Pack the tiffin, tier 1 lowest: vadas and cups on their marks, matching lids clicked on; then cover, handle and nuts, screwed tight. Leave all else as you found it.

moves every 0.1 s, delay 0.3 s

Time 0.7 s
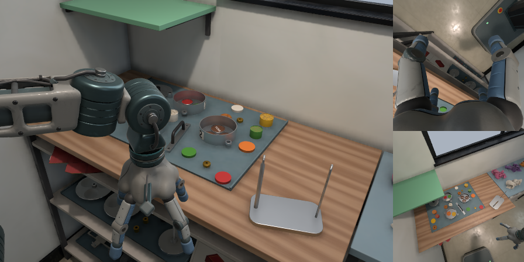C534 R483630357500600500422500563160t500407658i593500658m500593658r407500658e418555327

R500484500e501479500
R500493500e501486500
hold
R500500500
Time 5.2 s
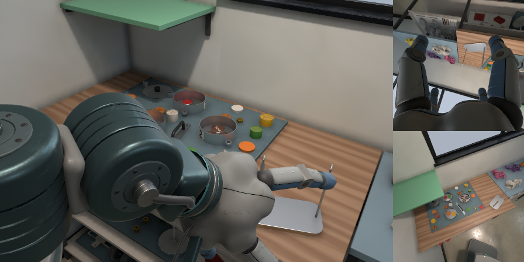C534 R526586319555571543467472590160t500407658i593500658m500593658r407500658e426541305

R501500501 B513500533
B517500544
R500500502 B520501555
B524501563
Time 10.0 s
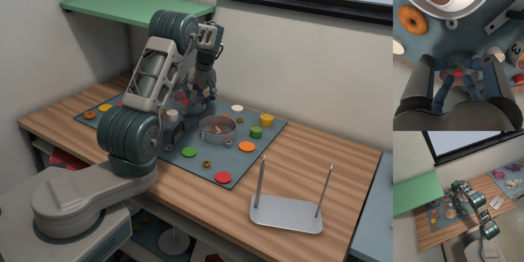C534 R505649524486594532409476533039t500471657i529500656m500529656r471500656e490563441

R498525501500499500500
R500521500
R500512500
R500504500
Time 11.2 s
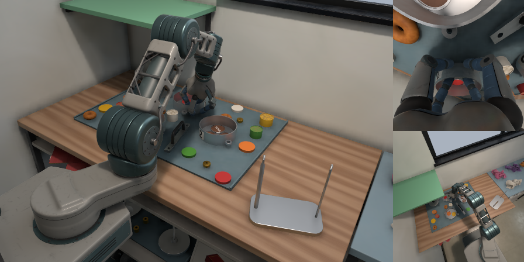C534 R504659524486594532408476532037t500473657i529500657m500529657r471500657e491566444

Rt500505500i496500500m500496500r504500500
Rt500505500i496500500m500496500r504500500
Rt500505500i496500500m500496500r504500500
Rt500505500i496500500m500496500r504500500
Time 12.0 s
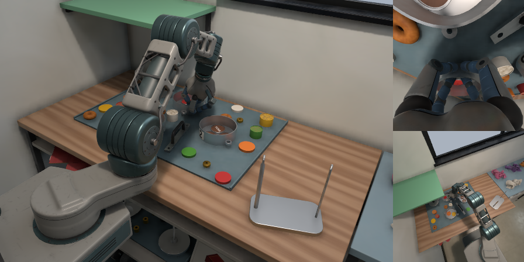C534 R504659524486594532408476532016t500485658i519500657m500519657r480500657e491566444

Ri496500500m500501500r505500500
Ri496500500r506500500
Rt500504498i495500497m500493497r507500496
Rt500511494i484500490m500481490r517500489
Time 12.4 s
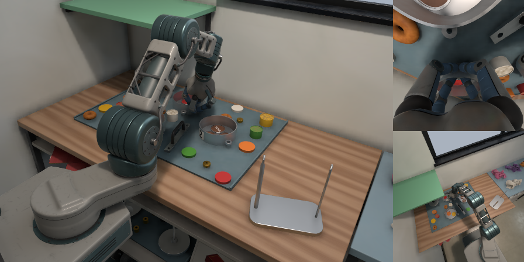C534 R504659524486594531408476532011t500486657i515500657m500516658r484500658e491566444

Rt500518490i475500483m500472483r526500482
Rt500518489i473500482m500473483r526500482
Rm500476485
hold
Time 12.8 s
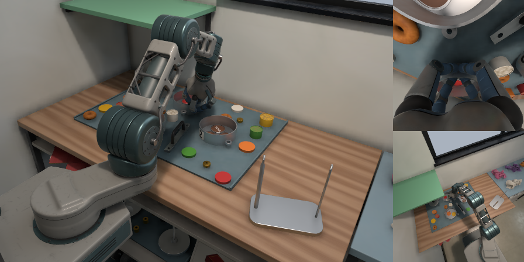C534 R504660524486594531408476532006t500488656i512500656m500513656r488500657e491566444

R500497500
R501489500
R502481497
R509477490
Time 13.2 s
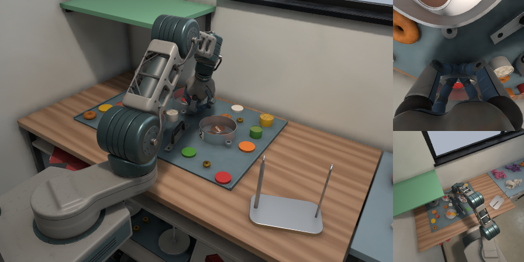C534 R504660524486594531408476532004t500489656i512500656m500511656r489500656e491566444

R518478481
R528481471499501500500
R534485463
R538487460499500500500
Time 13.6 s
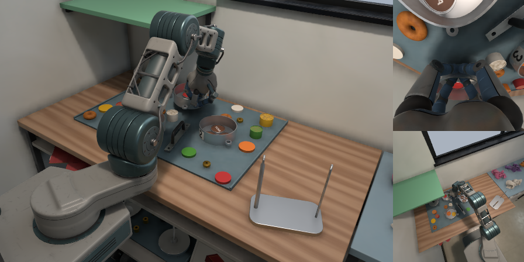C534 R506653523486594531408476532004t500489656i512500656m500511656r489500656e491563441

R539490459
R538492459
R538492459
R539492459i474499482m501478485r524499483
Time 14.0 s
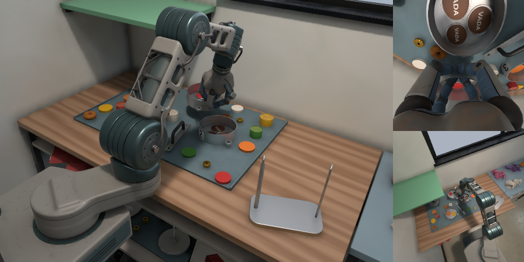C534 R521646505487594530408477533003t500489656i512500656m500511656r489500656e496559430

R538493459499500500500i474499482m501478485r524499483
R539495459499501500500i474499482m501478486r524499484
R538496459i474499482m501478485r524499484e520504475
R539498459499500500500i474498482m501478486r524498484
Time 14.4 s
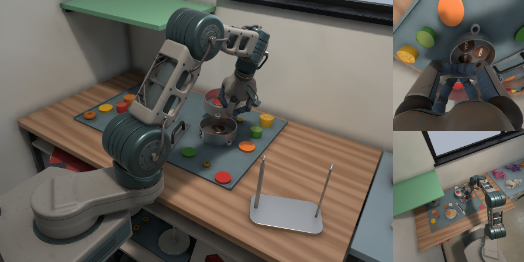C534 R535643490487595530408477533003t500489656i512500656m500511656r489500656e502557418

R539500459i474498482m501478486r524498484
R538502460499500499500i474498482m501478486r524498484
R538503459498500499500i474498482m501478486r524498484
R538505458498500499500i474498482m502478486r524498484
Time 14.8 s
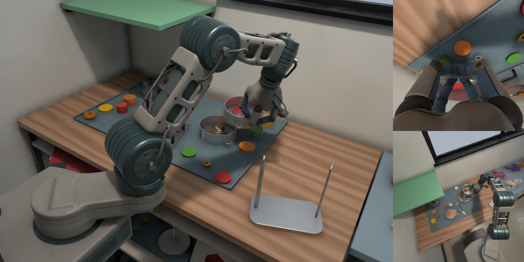C534 R553641469487595528409478534003t500489656i512500656m500511655r489500656e510558408

R538507459498500499500i474498482m502478486r524498484
R536509461i474498482m502478486r524498484
R533511465499500499500i474498482m502478486r524498484
R524516474499499499500i474498482m502478486r524498484
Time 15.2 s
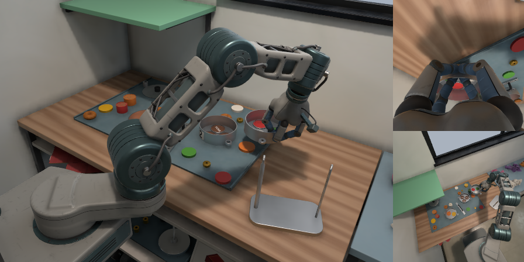C534 R568643451489596526408480534003t500489656i512500656m500511655r489500656e518562399

R515517484i473498482m502478486r524498484
R507511493i473498482m502478486r524497484
Ri473497481m502478486r524497484
R500500500i473497481m502478486r524497484
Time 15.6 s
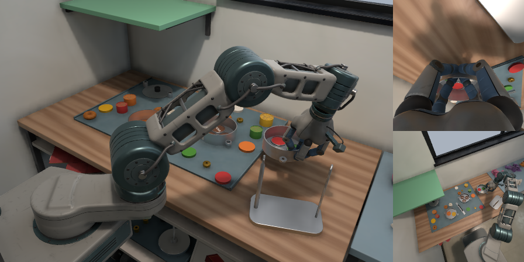C534 R580649437489596524408481534003t500489656i512500656m500511655r489500656e526569393

Ri473497481m502478486r524497484
R500501500t501516490i473497481m502478486r524497484
R500511500t501516490i473497481m502478486r524497484
R500522500i473497481m502478486r524497484
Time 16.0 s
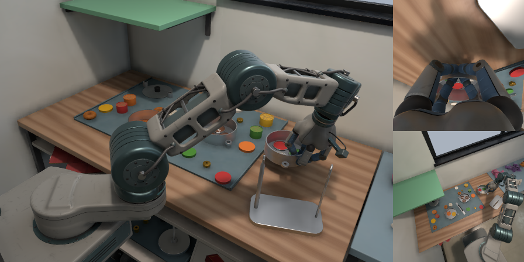C534 R581651436489597524408482534003t500489656i512500656m500511655r489500656e527570392

R499526500500501500500i473497481m502478486r524497484
R499521500i473497481m502479486r524497484
R499512500i473497481m502479486r524497484
Rt501517490i473497480m502479486r524497484
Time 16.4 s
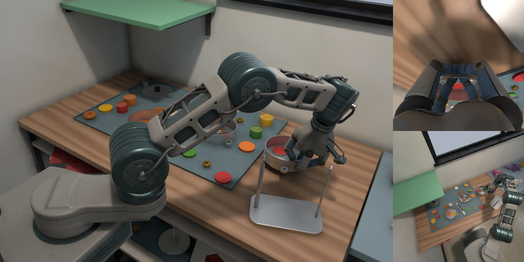C534 R582657436489597524408481534003t500489656i512500656m500511655r489500656e528572392

Rt501517490i473497480m502479486r524497484
R500499500t501517490i473497480m502479486r524497484
Rt501513493i479498486m502484490r518497489
Rt500504498i492499496m501494497r506499497
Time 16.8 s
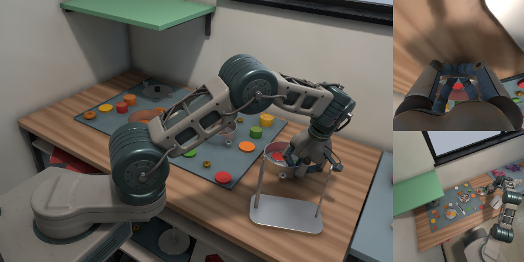C534 R581662436490597524408482534003t500489656i512500656m500511655r489500656e529573393

Rt500499500i501500500m500501500r499500500
Rt500497500i503500500m500503500r497500500
R500500500t500496500i504500500m500505500r495500500
Rt500484500i516500500m500516500r484500500
Rt500481501i518500501m500519501r482500500
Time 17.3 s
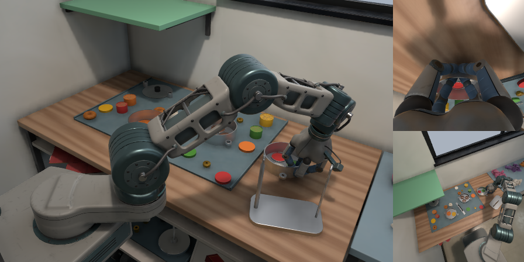C534 R581662436490597524408482534006t500488656i513500656m500513656r487500657e528573393

Rt500489501i512500501m500512501r488500500
Ri504500501m500504501r496500501
hold
Ri499500500
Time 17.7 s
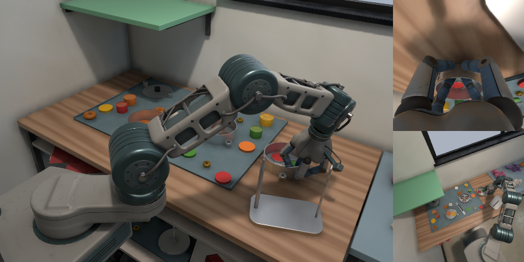C534 R581662436490597524408482534034t500473656i526500657m500526656r474500657e529573393

hold
R500499500
R500493500
R500487500
R500482500
R500481500
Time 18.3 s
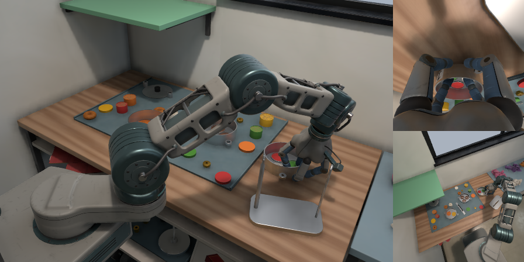C534 R581662436490597524408482534041t500470657i530500657m500530657r470500658e529573393

R500487500
hold
hold
hold
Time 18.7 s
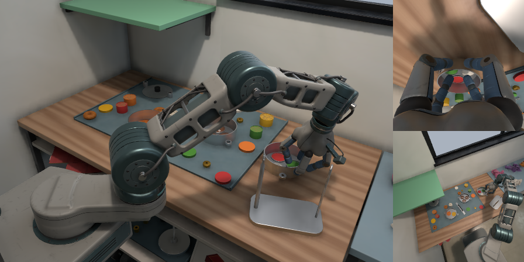C534 R581655436490597524408482534041t500470657i530500657m500530657r470500658e527571392

R491496506499502500500t500488500i512500500m500512500r488500500
R482491512499504501500t500480500i520500500m500520500r480500500
R471488520498507502500
R464489525498510504500m500510500
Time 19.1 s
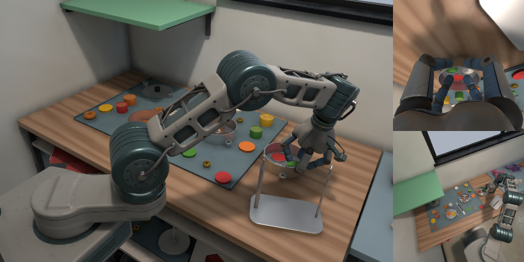C534 R581654436490597524408482535042t500470657i530500657m500530657r470500658e527571392

R459492529498511505500
R458494531498510505500
R457496531498510505500
R457497532498510505500
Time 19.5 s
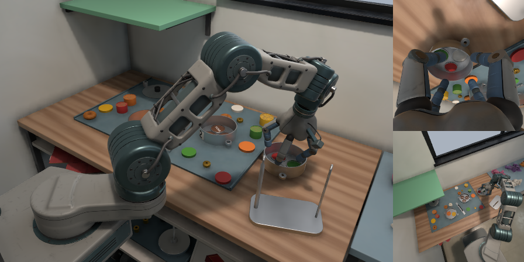C534 R568649445489597523414479546079t500451657i549500658m500549657r451500658e520563396

R457498532498511506500
R457498532498511506500
R457498531497510506500
R457498531497510505500e484497515
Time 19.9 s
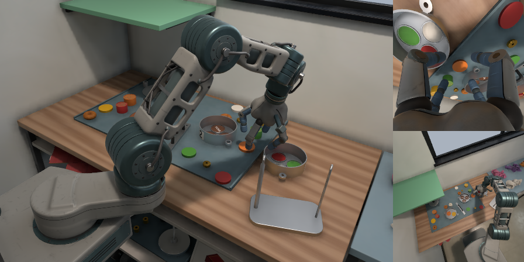C534 R551648460486596522424475559080t500450657i550500657m500549658r450500658e511557404

R457499531498510505500e485497515
R458498531498511505500
R457498532498511506500
R457499532497510506500
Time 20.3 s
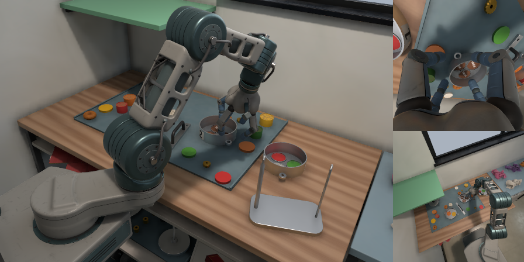C534 R532647474482596522436472572080t500450657i550500657m500549658r450500658e503554411

R458498531497510505500
R458498531497511505500
R457499531497511505500
R457499531497510505500
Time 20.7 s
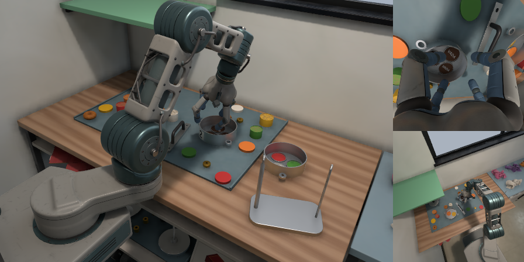C534 R515646488477595521451470582080t500450657i550500657m500549658r450500658e496553420

R457499532497510506500
R458500531497511506500
R460503529497510505500
R463505527497509504500
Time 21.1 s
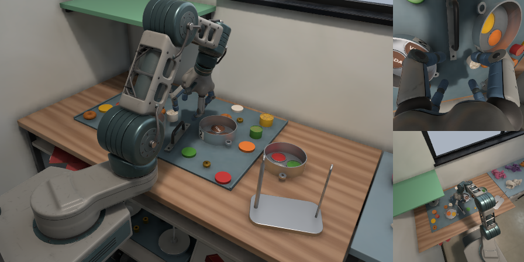C534 R499646500474594521465471589080t500450657i550500657m500549658r450500658e489553429

R472510521498507503500
R482513513499505502500
R492508505
hold
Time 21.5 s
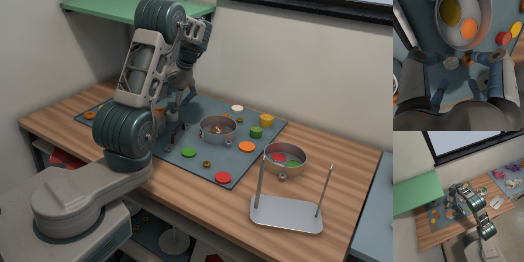C534 R480647515470593520482474595080t500450657i550500657m500549658r450500658e482556440

R500500500
hold
R500502500
R500508500500500501500
R501514501
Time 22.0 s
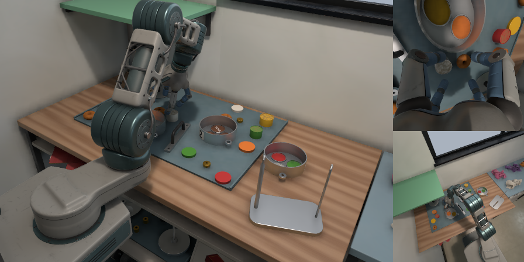C534 R477650517470593521485474595080t500450657i550500657m500549658r450500658e480558444

R501516501
R500514500
R500508499
hold
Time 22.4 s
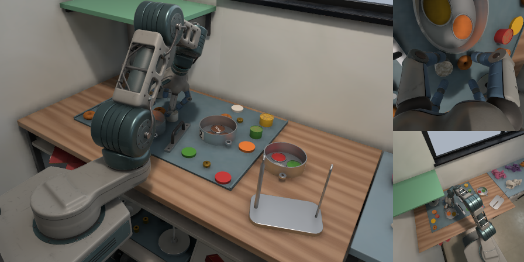C534 R477653518469593521486474595080t500450657i550500657m500549658r450500658e481559445

hold
hold
Rt500506500i494500500m500494500r507500500
Rt500501500i498500500m500498500r503500499
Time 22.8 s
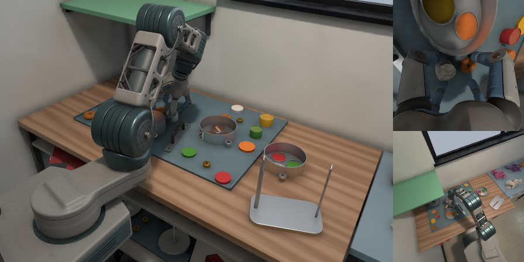C534 R477657517469593521486474595080t500450657i550500657m500549658r450500658e482560446

Rt500503500i494500499m500494499r506500499
Rt500505500i495500500m500495500r505500500
Rt500505500m500495500
Rt500505500i496500500m500496500r504500500
Rt500501500i499500500m500499500r501500500
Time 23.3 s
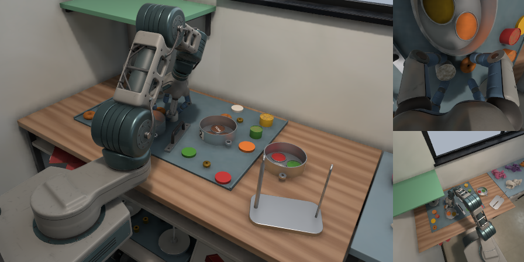C534 R477657517469593521486474595074t500453657i546500657m500546657r455500657e482560446

Rt500502499i496500499m500496499r505500499
hold
Rt500503499i496500499m500496499r506500498
R500500500r505500499
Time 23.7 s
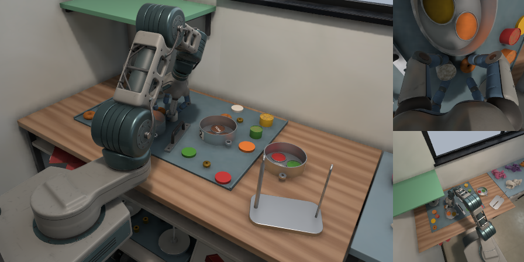C534 R477657518469593521486474595064t500458657i541500657m500541657r458500658e482560446

Rt500503500
hold
hold
R500500500
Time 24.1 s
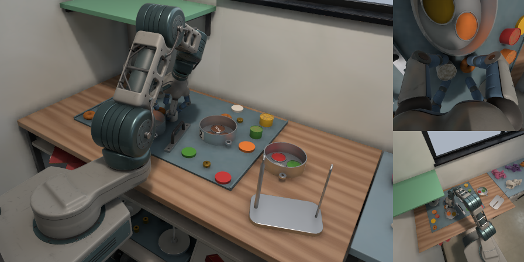C534 R477657518469593521486474595061t500458657i538500656m500537656r460500657e482560446

hold
R500498500
R501491500
R503483498500499499500
R510479493500495499500
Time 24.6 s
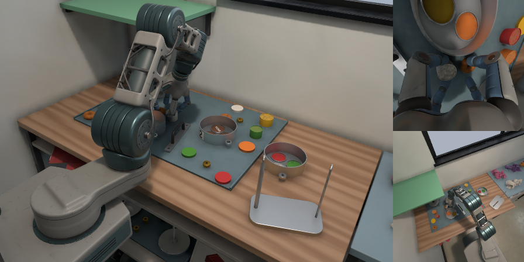C534 R477657518469593521486474595059t500458657i537500656m500537656r459500657e482560446

R519479486500491498500
R531483478500487497500
R538486470499483496500
R542490466498481497500
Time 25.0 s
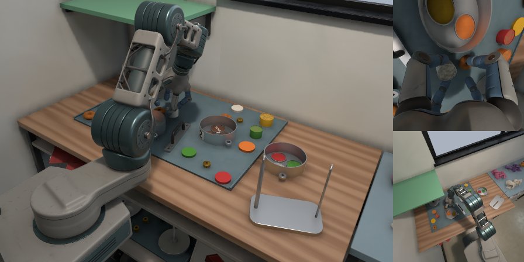C534 R478653517469593521484474595060t500458657i537500656m500537656r459500657e482558444

R542492465498481497500
R543495464499481497500
R543496464499480498500
R544497464498480499500
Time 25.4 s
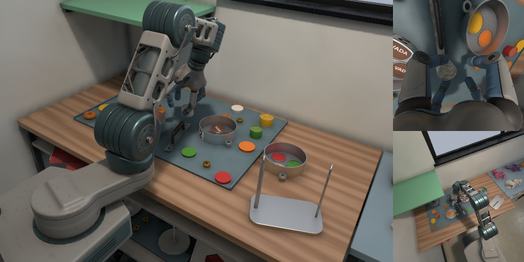C534 R494645504470595512460476588060t500458657i537500656m500537656r459500657e489557437

R543498465498481499500
R543498465499481499500
R543498465499480500500
R543499465498480500500
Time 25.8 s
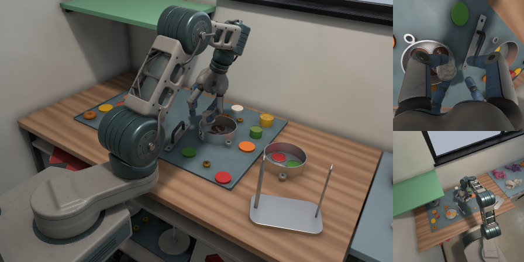C534 R512643487471596502435479573059t500458657i537500656m500536656r459500657e498559430

R543499466498481500500
R543498465498481501500
R544498465498481502500
R543499466498481502500
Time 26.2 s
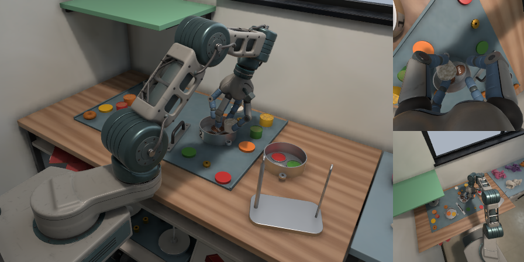C534 R530643471472596492417480552059t500458657i537500656m500536656r459500657e508563424

R542499467498481502500
R541501467498482503500
R537504471498484503500
R528510480499488502500
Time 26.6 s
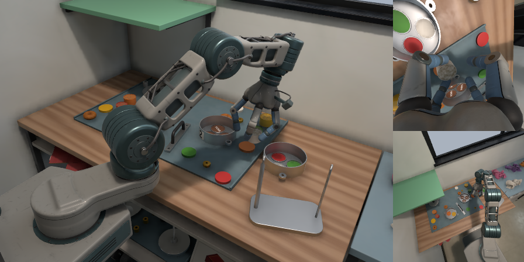C534 R548642455473594482406478527059t500458657i537500656m500536656r459500657e516569423

R518513487499492501500
R508510495
R503503499500499499500
R500499501
